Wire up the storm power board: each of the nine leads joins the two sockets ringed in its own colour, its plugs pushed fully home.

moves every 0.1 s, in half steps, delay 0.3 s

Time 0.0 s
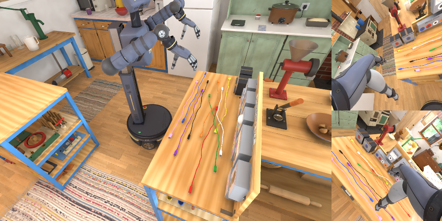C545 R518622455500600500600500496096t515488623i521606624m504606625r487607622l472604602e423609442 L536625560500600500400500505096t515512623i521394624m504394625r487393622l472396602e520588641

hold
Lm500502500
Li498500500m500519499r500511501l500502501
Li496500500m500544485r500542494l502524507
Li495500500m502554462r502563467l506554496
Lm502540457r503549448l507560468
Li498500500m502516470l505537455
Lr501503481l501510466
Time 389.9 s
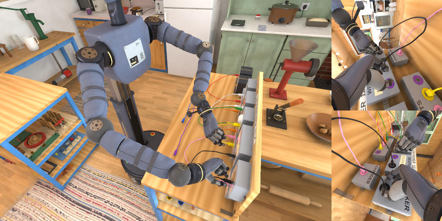C545 R549665317572561468540500592011t515528624i516565625m507544568r490541560l478540554e437613340 L557665361576557469537500593013t515473625i515433625m506457574r490460566l479461560e548609472

R436494545503518501500 L458494581498480504500
R449502552505526501500m500500502r500501501l500500501 L482504597496472505500e514520555
R467508550507530503500m500501502r500501501l501500501 L500510600497470507500
R480510540505526501500r500501501 L509512585499474505500
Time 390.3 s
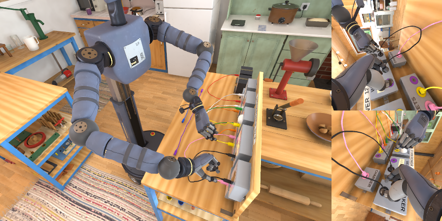C545 R539663321570562465545500589011t515528625i516566625m507542572r490539564l478540558e426610336 L548663370577558473533501595013t515473625i515433625m506457574r490460566l479461560e549611476

R487508533506518499500r500501501 L510512567499478505500
R490508530507516500500r500500501l500499501 L506508557498482504500
R487508529505518501500 L502508562498480504500
R479508531505524501500 L506510580498476504500e503512545
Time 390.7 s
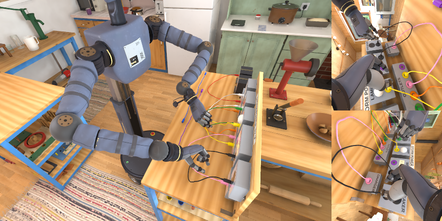C545 R531665331562564454561497579011t515528625i515566625m507543574r490540565l479540559e416600333 L547665390578561486514504599013t515473625i515433625m506457574r490460566l479461560e551615487

R474514534505530504500e553432510 L509512597497470507500e504512554
R472516535505532504500e542462512 L511512603497468507500e501514560
R472516538505534504500e536482509 L509514604497468507500e497514565
R473516540507534503500e527500507 L508514603497468507500e495512566
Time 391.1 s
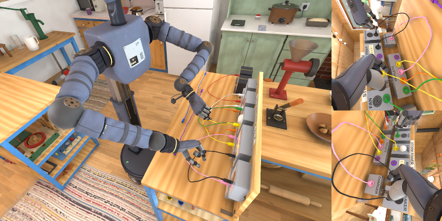C545 R528666337554567449573493568011t515528625i515566625m507543574r490540566l479539560e426583333 L548667406577564498497507600013t515473625i515433625m506457574r490460566l479461560e552619496

R474516542507532503500e521514504 L508512603498468508500e493508565
R476514545507532503500e518526503 L509514604498468508500e490506569
R477514544507532503500e517534501 L512512605497468507500e488502570
R476514542505532501500e515542502 L510514606497468507500e486498569
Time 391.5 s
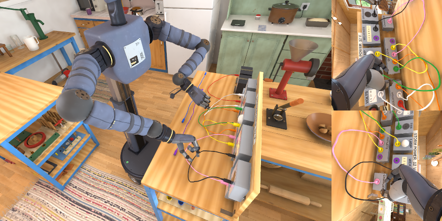C545 R521670346539570440587492548011t515528625i515566625m507543574r490540566l479539560e433578335 L550670429572568513474509596013t515473625i515433625m506457574r490460566l479461560e552621511

R476512542505532501500e516546504 L509512604497466507500e484494570
R476514542505532501500e517550506 L511512603497468507500e479490571
R475514540505532501500e519554508 L511514603497468507500e481484572
R476514542507532503500e518558510 L510514606498468508500e478476572
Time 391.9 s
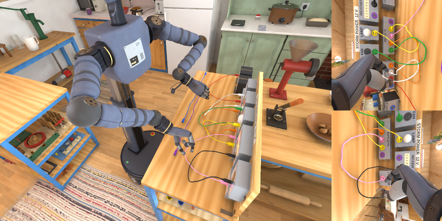C545 R516673355523574436596492526011t515528625i515566625m507543574r490540566l479539560e436585335 L552673452563572528451509587013t515473625i515433625m506457574r490460566l479461560e550621526

R477514539507532503500e520556514 L510512606498468508500
R477514539505532501500 L512512605497468507500
R477518539505532501500 L510516602497468507500
R479526536507532500500 L509520597497468507500
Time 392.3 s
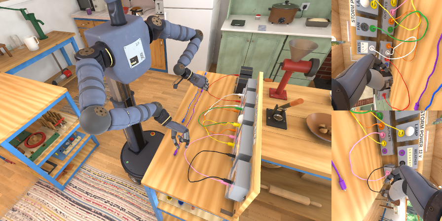C545 R510676364506577437600493502011t515528625i515566625m507543574r490540566l479539560e440597337 L554676475551576540432508572013t515473625i515433625m506457574r490460566l479461560e545618543

R483534529505530501500 L511526584497470507500
R489542521505526501500 L507540559499474505500
R494544513505522501500e521534523 L504548535499476505500
R498540504504516502500 L504546514498482504500
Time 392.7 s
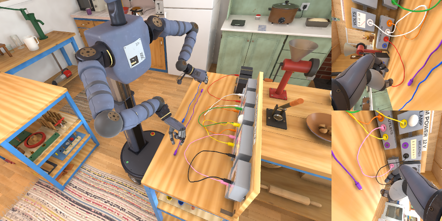C545 R504681372491580441597495478011t515528625i515566625m507543574r490540566l479539560e446607342 L555680497536580548416506554013t515473625i515433625m506457574r490460566l479461560e539610558

R500530500501510502500 L502536503499490503500
R500516500 L500518500501496502500
L499504498
hold
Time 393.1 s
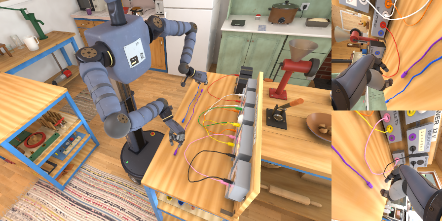C545 R503690374481582446593497463011t515528625i515566625m507543574r490540566l479539560e451615347 L556690504526582551409504540013t515473625i515433625m506457574r490460566l479461560e537611559

hold
R501518502487500506500 L499518498513498494500e512524469
R502538503474502511500 L498538497526496489500
R506546506468502512500 L499546494531498486500
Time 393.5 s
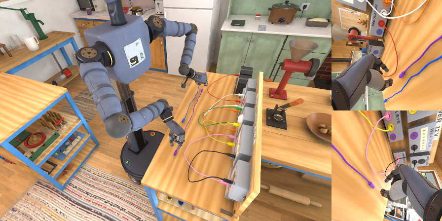C545 R503691374481582446593497462011t515528625i515566625m507543574r490540566l479539560e451617347 L556691504525582552408503539013t515473625i515433625m506457574r490460566l479461560e537612558

R505544504468502512500 L499546494532498488500
R500542504472500512500 L497542495528498488500
R500538504479500508500 L495538496522498489500
R499530503488500503500 L496530498513498494500
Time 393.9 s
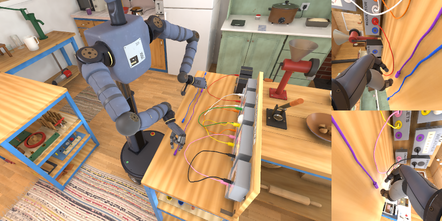C545 R503698375474569432592497462011t515528625i515566625m507543574r490540566l479539560e458622355 L556698504530569566408503538013t515473625i515433625m506457574r490460566l479461560e540621549

R498522501494500501500 L499522498
R499512498498500501500 L500512500
hold
Rt502499500
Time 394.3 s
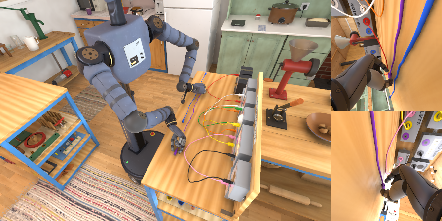C545 R503705375471558424592496462011t515528625i515566625m507543574r490540566l479539560e462630364 L556705504532557575407503537013t515473625i515433625m506457574r490460566l479461560e539631539

L501502502t503500500
Rt502504500i500496500 Lt502496500i500503500
Lt502495500i500504500
Rt502505500i500495500 L501500502t502495500
R500500500t502505500i501494500 Lt502494500i500504500
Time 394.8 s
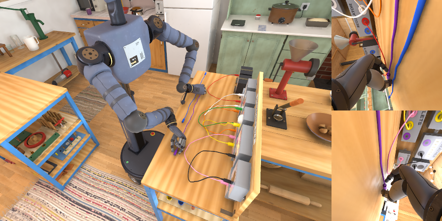C545 R503706375471557423592497462011t513528624i515566625m507543574r490540566l479539560e462631365 L556706504532557575407503537012t513472624i515434625m506457574r490460566l479461560e539632539

Rt502505500i501494500 Lt502495500i501505500
Rt502505500i501493500 Lt502495500
Rt501505500i501493500 Lt502495500i501506500
Rt501504499i501494498 Lt502494500i501506500
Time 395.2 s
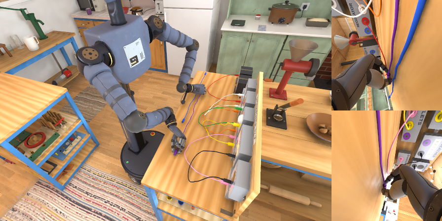C545 R503706375471557423592497462004t514533624i515561626m507543574r490540566l479539560e462631365 L556706504532557575407503537005t513467625i515437625m506457574r490460566l479461560e539632539

Rt502510496i502488495m500500498r500501498l500501498 Lt502496499i501505499
Rt502516494i503483493m500500497r500500497l501500497 Lt502490496i502511496m500500498r500500498l500500498
Rt502518494i503482493m500500497r500500497l501501497 Lt503484493i503517493m500500497r500500497l501500497
Ri503482493m500500497r500500497l501501497 Lt503483493i503518493m500500497r500500497
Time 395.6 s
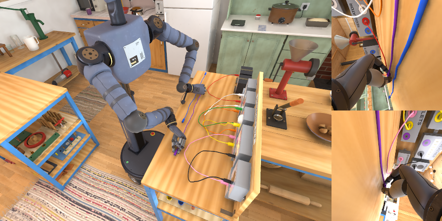C545 R503706375471557423592496462001t514535625i516559626m507543574r490540566l479539560e462631365 L556706504532557575407504537001t514464625i515439627m506457574r490460566l479461560e539632539

Rm500500497r500500497 Lt502483494i503519493m500500497r500500497l501499497
R499498498t503517494m500500497r500500497l500500498e505492497 L497496499i503518493m500500497r500500497
R499474498m500500497r500500497l500500498 L498472497500502500500m500500497r500500497l500500498
R501450495500498500500t503514495i503484494m500500497l500500498 L499446491500502500500t502485495i503515494m500500497r500500497l500500498e514474508
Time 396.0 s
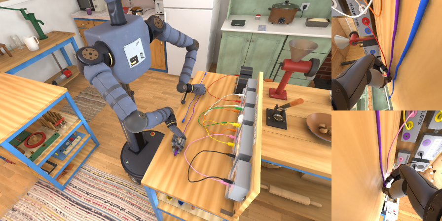C545 R503706375471557423592496462000t514536624i516558626m507544570r490540562l479540556e462631365 L556706504532557575407504537000t514462624i516440626m506456571r490460563l479461557e539632539

R503444482500494500500t502509497i502489496m500500497r500501497l500501498 L499444475500504500500t502490497i502510497m500500497l500500498
R502454468501492502500t501507498i501491497m500500497l500501498 L496456458500508500500t501492498i501508498m500500497r500499497l500499498e507498489
R503460463501490502500i501491497m500501498 L494466448501510502500m500500497e479532501
R504456453500486500500r499502499 L495464438501512502500i501509497m500499498l500499499e449562512
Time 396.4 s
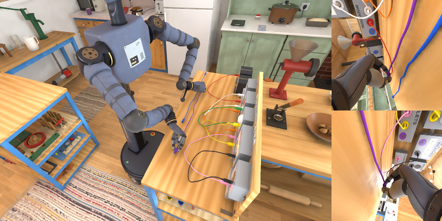C545 R503699374472557423593497463000t515536624i516558626m507544566r490540559l479540553e463627362 L556699502533558575408504538000t514463624i516441625m506456567r490460559l479460554e540629540

R506446440500482500500t501509497 L494456424502516499500t501490497i501510497m500499498r499499499l500499499e439572499
R507442430500476500500 L492450414501518497500t502488496i502511496e451566476
R507446430500472500500e437434442 L493450406501518497500t502486496i502513496r500498499l500499499e467554457
R508456439500470500500e421456447 L492452402500522500500t502485495i502514495e475546447
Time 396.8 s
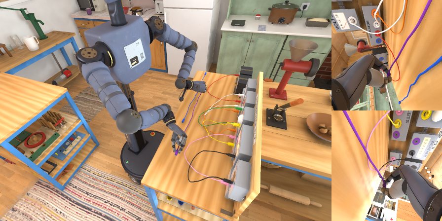C545 R505689365479557421596497472001t514535625i516558626m507545564r490542556l478541551e460618353 L555690490539558572411502546001t514464625i516441626m507455564r490459557l478459552e536635540

R511464452500466500500t501510497e419470458 L490456401500526500500t502487496i502513496e474544445
R511472463498466501500t501512497i502489497m500500499e421476466 L487466405502530499500t502489496i502511496e466544448
R510476470500466500500t501513496i502487496e423482474 L487474408502534499500t502487496i502513496e465538453
R510480473500464500500t502515495i503485494e424484478 L486478410500538500500t502486495i503515495e482522459
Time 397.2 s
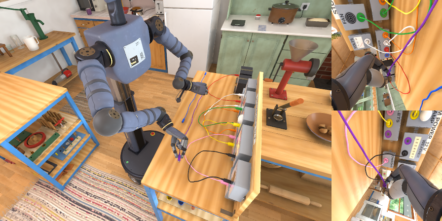C545 R507679351496557418600497493001t514535624i516558626m507545564r490543556l478541551e447604341 L554680469549557565419503559000t514463625i516441626m507455563r490457556l478458551e528647532

R510482473500464500500t502516494i503484493e424486483 L485482413500538500500t502484494i503516494
R511484475500466500500t502518494i503482493r500501499e434486488 L484486416500538500500t502482493i503518493
R510486478500466500500 L484486416500538500500t502484495i502516494
R511484479500466500500 L486486415500538500500t503482494i502518493
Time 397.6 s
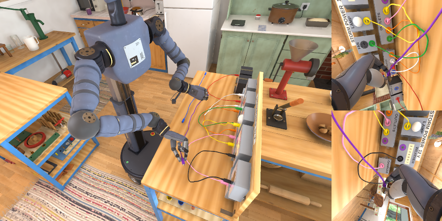C545 R510673344517557419598498519001t514535624i516558626m507545563r490543556l478541551e430600335 L551674449564557552436502577000t514463624i517441626m507455563r490457556l478458551e522655521

R511486479500464500500 L487486417501538502500
R510488478501464502500t502515495i502485494 L486486418501538502500
R510488478501466502500t503516494i503483493 L486486418498538501500
R510488478500466500500t503517494i503482493 L487486417498538501500e524482467
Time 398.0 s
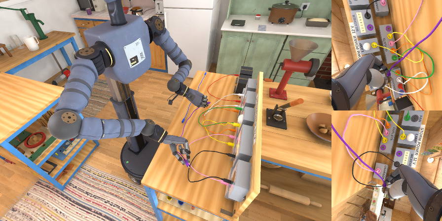C545 R513670340537556426590498543000t514536624i516558626m507545563r490543556l478541551e418596333 L549671429576556532460501592000t514463624i517441626m507455563r490457556l478458551e524654513

R513490478500464500500t503515495i502485494 L487484417500538500500
R514492480500466500500t503517494i501483493 L489484420501536502500
R514496480501468502500t502511496i500488496 L490486425501534502500
R514500480501470502500t502510497i501490497 L492488428500534500500
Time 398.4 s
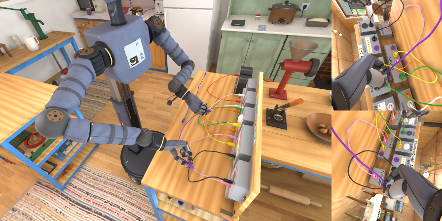C545 R516667335554556438576499565000t514536624i517558626m507545563r490543556l478541551e410593333 L546668410582556510487501599000t514463625i516441626m507455563r490457556l478458551e528652505

R513504476501470502500t502509497i502491497 L490490425498536501500
R517512474500468500500t502508498 L494496420499536503500
R526526473500466500500i501491497 L503520419501534502500
R533544473500470500500 L512548427500530500500
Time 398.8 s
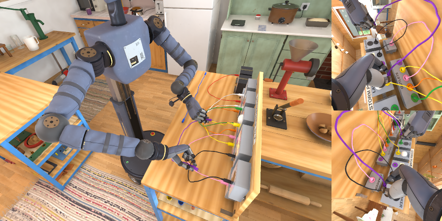C545 R520667331566557452559500581001t514535624i516558626m507545563r490543556l478541551e405600334 L543665393582557490513500599000t514463625i516441626m507455563r490457556l478458551e532647497

R534566479502482499500 L524576451498520501500e499496482
R534582487500492500500t501509497r500500501 L535592472
R537580487t501510497 L537594485
R542564484i502490497 L538584486e485508483
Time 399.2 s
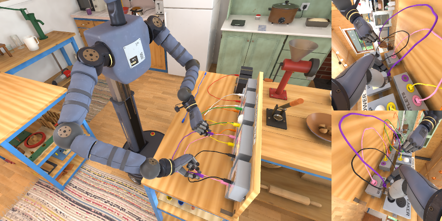C545 R526675326575557468539500592001t515535625i516558626m507545563r490543556l478541551e410615337 L544671375577557471535500594000t514463625i516441626m507455563r490457556l478458551e535643490

R545546482 L546560484
R547528481r500500499 L550538482
R539516483 L545522485
R528510488t501508498i501491497 L534510487t503487496i501512496m500500499
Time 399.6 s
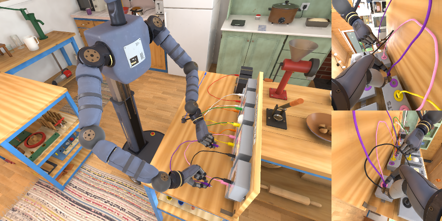C545 R534691323576558470537500593001t515535624i516558626m507545563r490543557l478541551e424626343 L552689371576557470537500593000t514463625i516441626m507455563r490457556l478458551e532645486

R515502493 L517502494t503492497i500508497
Rm500500501 Li501508497
Lm500500501
L500500500
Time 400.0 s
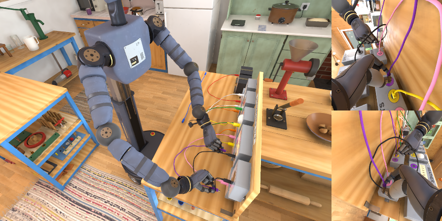C545 R542694320576558470537500593001t515535624i516558626m507545563r490543556l478541551e438629348 L561694368576557470537500593000t514463625i516441626m507455563r490457556l478458551e531643481

hold
hold
L509500499501508502500t501489497i502510497l501500501
L520500498501512502500t501488497i502511497
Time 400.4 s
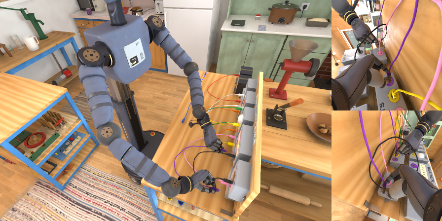C545 R542694319576558469537500593001t514535625i516558626m507545564r490543556l478541551e439629348 L561694368576557470537500593001t516464624i516440625m507455563r490457556l478458551e531643481

L524498497501508502500t501487496i502513496
L519500496t500489496i501512496l500500499
L515500493m500500499
L512500493
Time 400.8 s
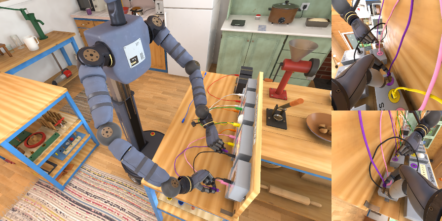C545 R542694319576558469537500593001t514535625i516558626m507545564r490543556l478541551e439629348 L564694367574558466542500591000t515463625i516440626m507455563r490457556l479458552e534641481

L512500497
L513500499t501487496i502513496
Lt501485495i503515495
Lt501482494i503517494
